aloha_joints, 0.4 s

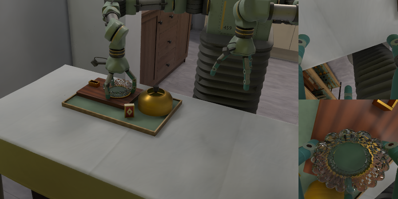R joints 85 64 -93 95 -123 99 14, 481 -416 798, 0 1 -100, -97 22 0, 108, tips 0 -64 146, 53 33 146, -52 31 146. L joints 103 19 -92 103 -113 109 -41, 451 34 931, 0 0 -100, 0 -100 0, 142, tips 0 82 147, 71 -41 147, -71 -41 147. Torso joints 264. Base. Camera 1531 49 1408, -83 -26 -49, -32 95 4
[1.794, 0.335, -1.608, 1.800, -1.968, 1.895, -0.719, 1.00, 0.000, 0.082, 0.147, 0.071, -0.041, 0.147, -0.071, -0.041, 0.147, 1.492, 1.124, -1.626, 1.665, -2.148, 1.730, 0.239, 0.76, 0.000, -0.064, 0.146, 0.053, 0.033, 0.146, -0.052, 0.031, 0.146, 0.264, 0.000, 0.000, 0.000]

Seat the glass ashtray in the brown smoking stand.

[1.794, 0.336, -1.607, 1.802, -1.968, 1.895, -0.718, 1.00, 0.000, 0.082, 0.147, 0.071, -0.041, 0.147, -0.071, -0.041, 0.147, 1.619, 1.132, -1.629, 1.684, -2.156, 1.876, 0.177, 1.00, 0.000, -0.084, 0.146, 0.072, 0.041, 0.146, -0.072, 0.042, 0.146, 0.264, 0.000, 0.000, 0.000]
